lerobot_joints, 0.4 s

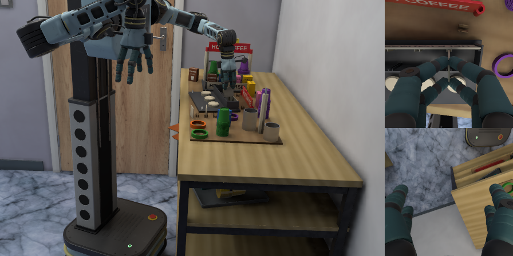R joints -47 80 73 124 99 -115 -63, 319 -411 308, 0 0 -100, 0 100 0, 112, tips 19 -66 131, 19 66 131, -19 66 131, -19 -66 131. L joints 55 64 -67 117 -115 88 -9, 436 269 109, 11 7 -99, 50 -86 -1, 0, tips 19 7 131, 19 -7 131, -19 -7 131, -19 7 131. Torso joints 777. Base. Camera 857 -1428 619, -30 87 -39, 94 35 6
{"right_j1.pos": -46.7, "right_j2.pos": 80.1, "right_j3.pos": 73.1, "right_j4.pos": 123.9, "right_j5.pos": 99.2, "right_j6.pos": -115.2, "right_j7.pos": -62.6, "right_grip.pos": 100, "right_thumb_x.pos": 18.6, "right_thumb_y.pos": -65.9, "right_thumb_z.pos": 131.1, "right_index_x.pos": 18.6, "right_index_y.pos": 65.8, "right_index_z.pos": 131.2, "right_middle_x.pos": -18.6, "right_middle_y.pos": 65.8, "right_middle_z.pos": 131.2, "right_ring_x.pos": -18.6, "right_ring_y.pos": -65.8, "right_ring_z.pos": 131.2, "left_j1.pos": 55.3, "left_j2.pos": 63.8, "left_j3.pos": -67.1, "left_j4.pos": 117.1, "left_j5.pos": -114.6, "left_j6.pos": 88.0, "left_j7.pos": -9.3, "left_grip.pos": 0, "left_thumb_x.pos": 18.6, "left_thumb_y.pos": 6.5, "left_thumb_z.pos": 130.6, "left_index_x.pos": 18.6, "left_index_y.pos": -7.1, "left_index_z.pos": 130.7, "left_middle_x.pos": -18.6, "left_middle_y.pos": -6.6, "left_middle_z.pos": 130.5, "left_ring_x.pos": -18.6, "left_ring_y.pos": 7.2, "left_ring_z.pos": 130.6, "t1.pos": 777.2, "forward.pos": 0.0, "left.pos": 0.0, "turn_left.pos": 0.0}

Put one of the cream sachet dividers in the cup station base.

{"right_j1.pos": -46.7, "right_j2.pos": 80.1, "right_j3.pos": 73.1, "right_j4.pos": 123.9, "right_j5.pos": 99.2, "right_j6.pos": -115.2, "right_j7.pos": -62.6, "right_grip.pos": 100, "right_thumb_x.pos": 18.6, "right_thumb_y.pos": -65.8, "right_thumb_z.pos": 131.2, "right_index_x.pos": 18.6, "right_index_y.pos": 65.7, "right_index_z.pos": 131.2, "right_middle_x.pos": -18.6, "right_middle_y.pos": 65.7, "right_middle_z.pos": 131.2, "right_ring_x.pos": -18.6, "right_ring_y.pos": -65.7, "right_ring_z.pos": 131.2, "left_j1.pos": 55.7, "left_j2.pos": 61.8, "left_j3.pos": -66.1, "left_j4.pos": 110.1, "left_j5.pos": -108.0, "left_j6.pos": 88.9, "left_j7.pos": -14.7, "left_grip.pos": 0, "left_thumb_x.pos": 18.6, "left_thumb_y.pos": -3.2, "left_thumb_z.pos": 126.0, "left_index_x.pos": 18.6, "left_index_y.pos": 8.4, "left_index_z.pos": 122.3, "left_middle_x.pos": -18.6, "left_middle_y.pos": 7.4, "left_middle_z.pos": 123.7, "left_ring_x.pos": -18.6, "left_ring_y.pos": -8.0, "left_ring_z.pos": 123.1, "t1.pos": 777.2, "forward.pos": 0.0, "left.pos": -0.3, "turn_left.pos": 0.0}
